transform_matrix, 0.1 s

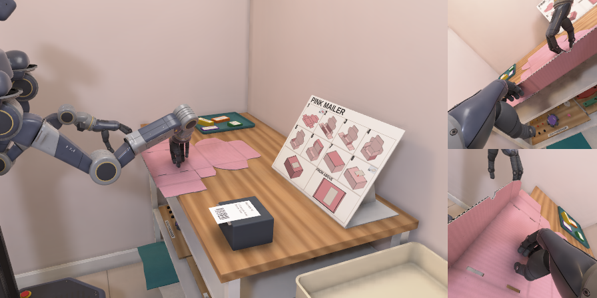R 575 -34 868, 1 -1 -100, 2 100 -1, 20, tips 15 29 124, 21 65 125, 4 65 125, -12 65 122, -28 67 109. L 397 181 884, 38 2 -93, -93 -4 -38, 72, tips 15 -3 125, 21 -90 126, 4 -90 126, -13 -91 121, -27 -92 108. Base. Camera 300 -1234 1419, 33 86 -38, 93 -36 0
right matrix: -1.000 0.023 0.008 0.575 0.023 1.000 -0.007 -0.034 -0.009 -0.007 -1.000 0.868; gripper: 0.020; thumb: 0.015 0.029 0.124; index: 0.021 0.065 0.125; middle: 0.004 0.065 0.125; ring: -0.012 0.065 0.122; little: -0.028 0.067 0.109
left matrix: 0.044 -0.925 0.376 0.397 -0.999 -0.041 0.018 0.181 -0.002 -0.377 -0.926 0.884; gripper: 0.072; thumb: 0.015 -0.003 0.125; index: 0.021 -0.090 0.126; middle: 0.004 -0.090 0.126; ring: -0.013 -0.091 0.121; little: -0.027 -0.092 0.108
base: 0.000 0.000 0.000

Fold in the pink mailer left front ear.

right matrix: -1.000 0.021 -0.001 0.574 0.021 1.000 -0.014 -0.035 0.000 -0.014 -1.000 0.855; gripper: 0.026; thumb: 0.013 0.027 0.124; index: 0.022 0.070 0.127; ring: -0.012 0.066 0.122
left matrix: 0.048 -0.926 0.374 0.425 -0.999 -0.043 0.022 0.179 -0.004 -0.375 -0.927 0.889; ring: -0.013 -0.091 0.122; little: -0.028 -0.092 0.108
